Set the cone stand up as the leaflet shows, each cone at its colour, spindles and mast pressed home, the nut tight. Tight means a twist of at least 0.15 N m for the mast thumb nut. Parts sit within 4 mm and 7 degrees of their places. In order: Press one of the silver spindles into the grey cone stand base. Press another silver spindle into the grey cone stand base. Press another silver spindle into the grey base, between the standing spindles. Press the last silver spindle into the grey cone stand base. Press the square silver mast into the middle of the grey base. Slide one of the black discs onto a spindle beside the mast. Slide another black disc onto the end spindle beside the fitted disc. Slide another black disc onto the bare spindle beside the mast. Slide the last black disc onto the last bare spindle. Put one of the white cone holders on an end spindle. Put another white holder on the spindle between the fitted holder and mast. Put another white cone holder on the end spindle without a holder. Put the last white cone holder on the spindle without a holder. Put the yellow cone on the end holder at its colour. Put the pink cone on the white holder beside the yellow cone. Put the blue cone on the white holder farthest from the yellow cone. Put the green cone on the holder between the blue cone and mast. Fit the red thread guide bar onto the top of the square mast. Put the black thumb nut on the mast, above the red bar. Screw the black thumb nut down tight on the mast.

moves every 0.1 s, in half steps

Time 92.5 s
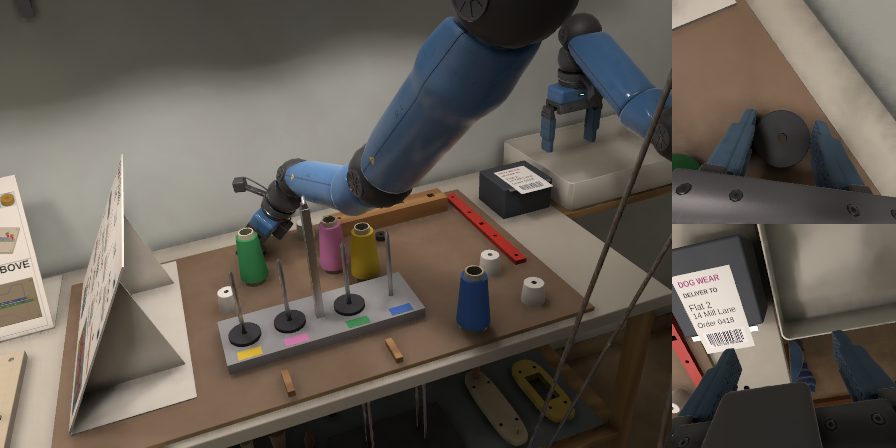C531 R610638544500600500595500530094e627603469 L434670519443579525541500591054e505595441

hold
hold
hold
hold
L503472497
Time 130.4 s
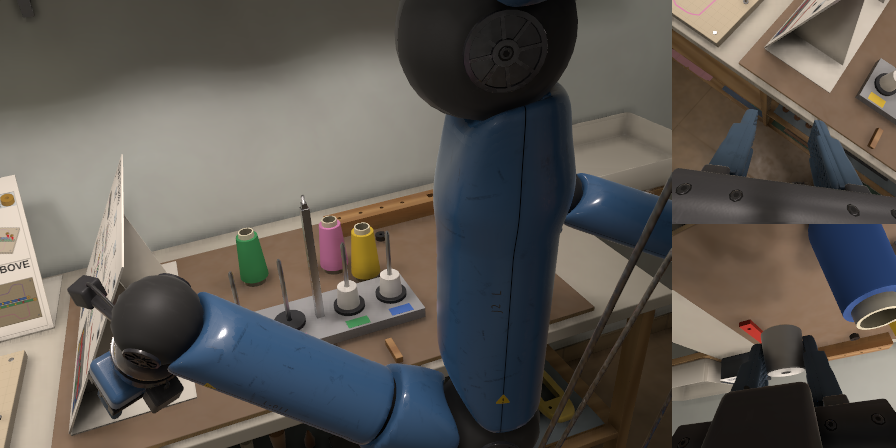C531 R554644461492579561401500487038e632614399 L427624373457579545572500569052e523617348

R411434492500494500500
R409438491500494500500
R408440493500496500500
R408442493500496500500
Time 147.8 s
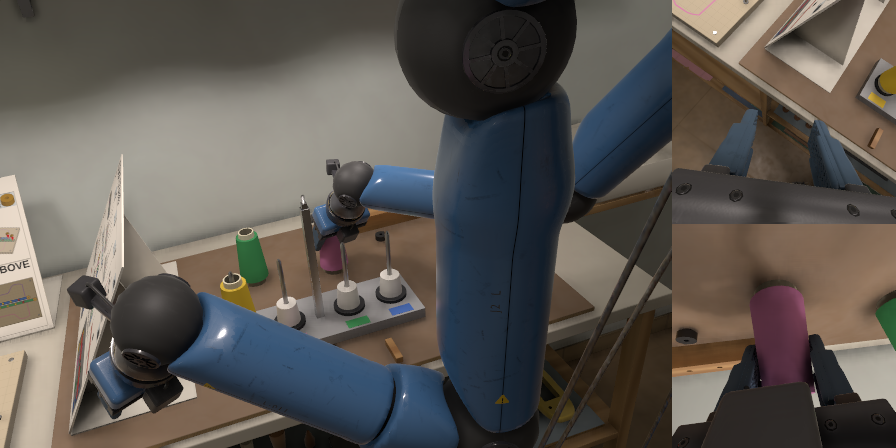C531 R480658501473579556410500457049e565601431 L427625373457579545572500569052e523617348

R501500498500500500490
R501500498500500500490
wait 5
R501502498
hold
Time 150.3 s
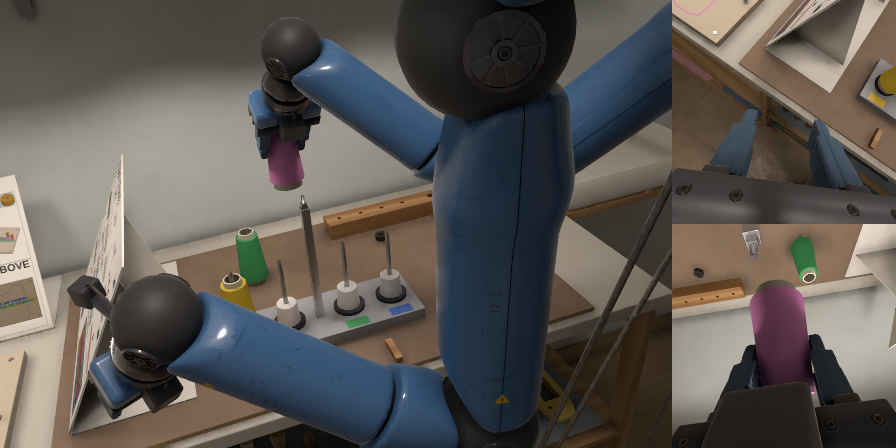C531 R467593469478579558406500466049e545588420 L427625373457579545572500569052e523617348

R479486447500504500500
R482528455500504500500
R486562463500504500500
R490586471
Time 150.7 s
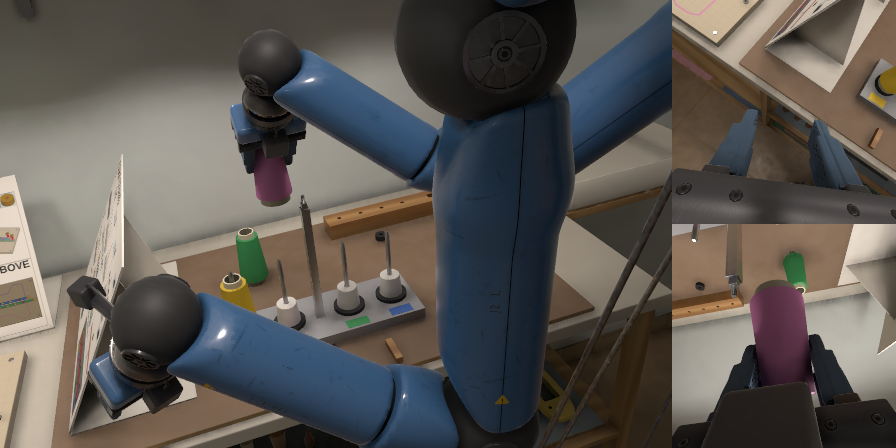C531 R463596458481579559405500469049e544587415 L427625373457579545572500569052e523617348

R490594477
R494588482
R496570486500502500500
R498538490
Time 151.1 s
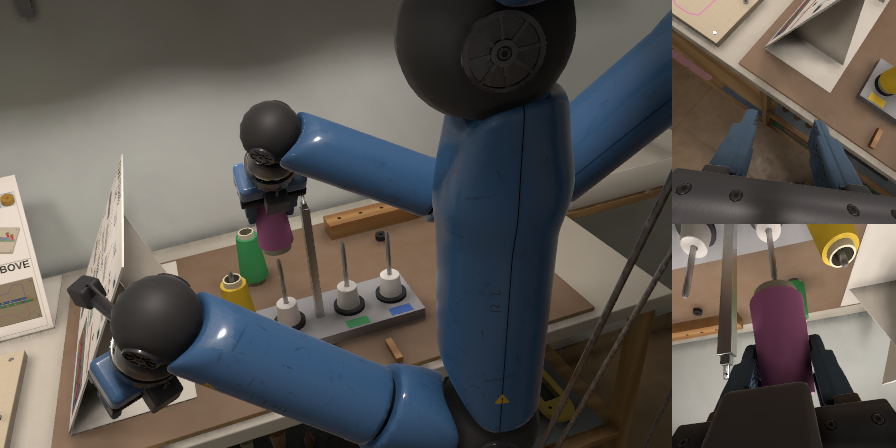C531 R461614454482579559405500470049e548591412 L427625373457579545572500569052e523617348

hold
hold
R502498501
hold
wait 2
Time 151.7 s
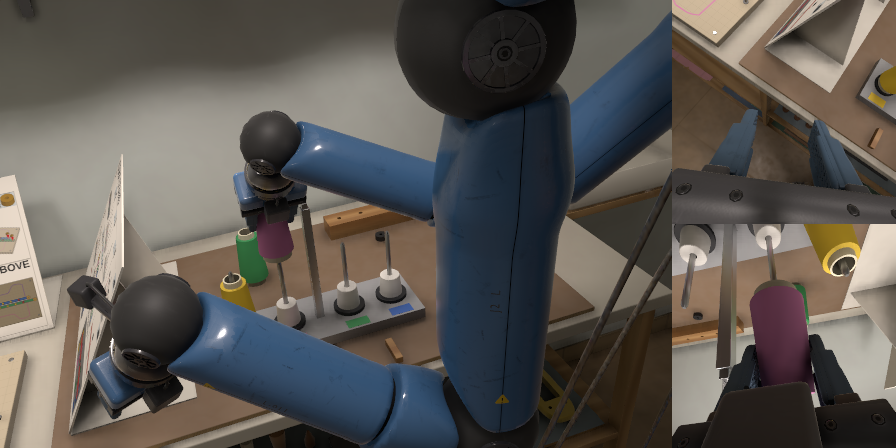C531 R461616453482579559404500470049e548592412 L427625373457579545572500569052e523617348

R502498501
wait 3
R500506500
R500512500
R500518500
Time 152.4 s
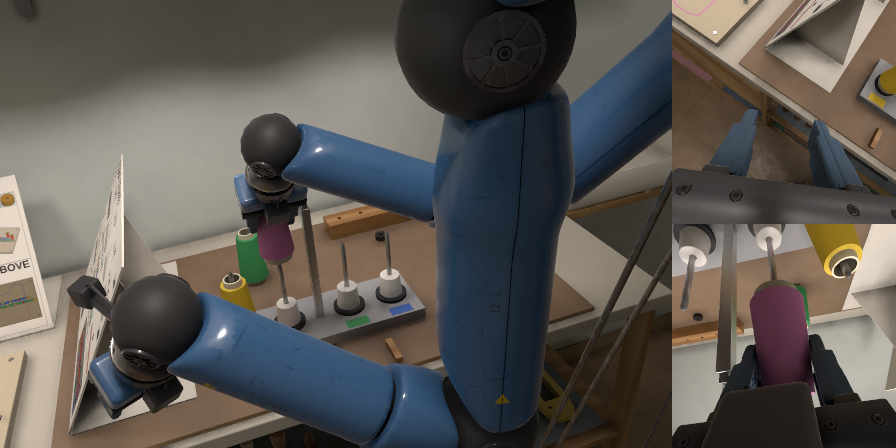C531 R461617453482579559404500470049e548592412 L427625373457579545572500569052e523617348

R500528500
R500550500
R500572500
R498582499
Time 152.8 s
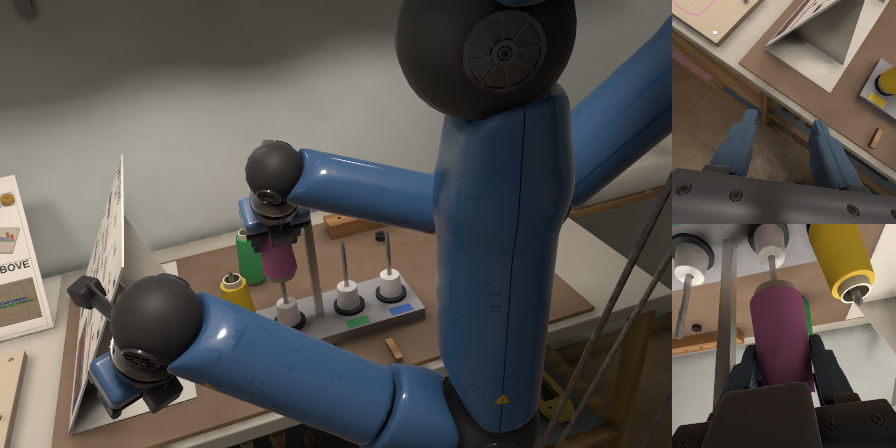C531 R461628454482579559404500471049e550594412 L427625373457579545572500569052e523617348

R501586498
R501584498
R501578498499498502510
R498550499499498502505
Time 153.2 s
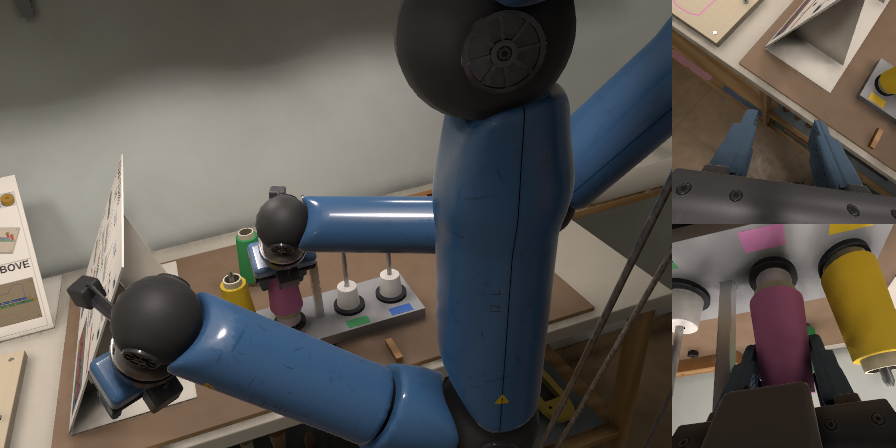C531 R461647453482579559405500470049e551594412 L427625373457579545572500569052e523617348

R501522498
hold
R501500498500500500500
hold
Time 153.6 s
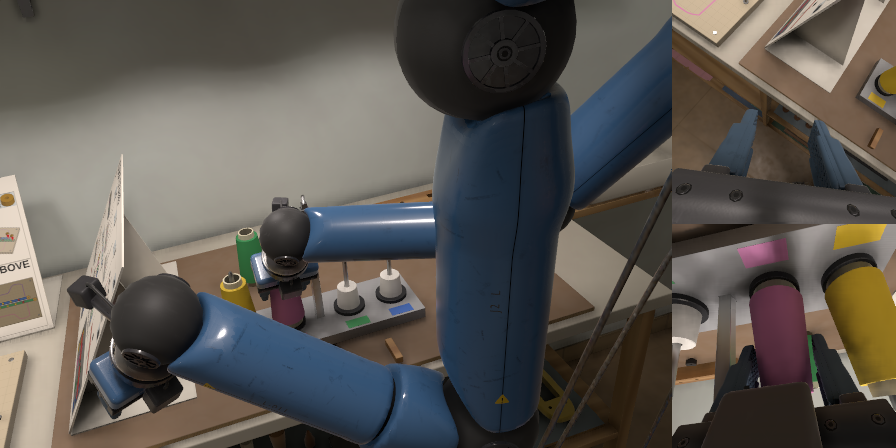C531 R461650453481579559405500470054e551594412 L427625373457579545572500569052e523617348

hold
hold
hold
R500466500
R502430501
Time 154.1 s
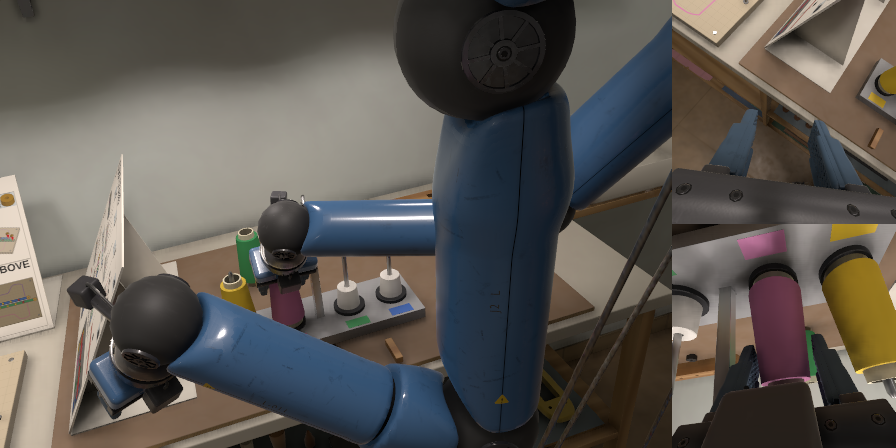C531 R461647453481579559405500470054e551595412 L427625373457579545572500569052e523617348

R503408500
R506398499
R506394499
R506394499
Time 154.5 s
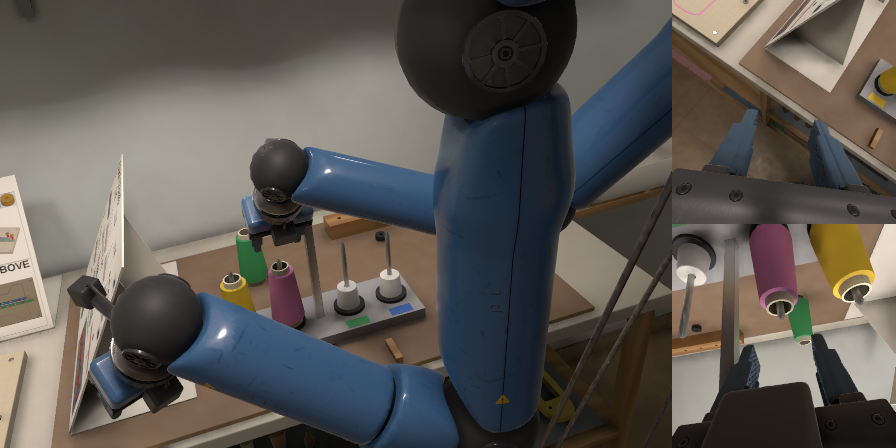C531 R462626453481579559405499470054e551594412 L427625373457579545572500569052e523617348

R504392501
R507396501
R514412501500498500500
R524432499500496500500
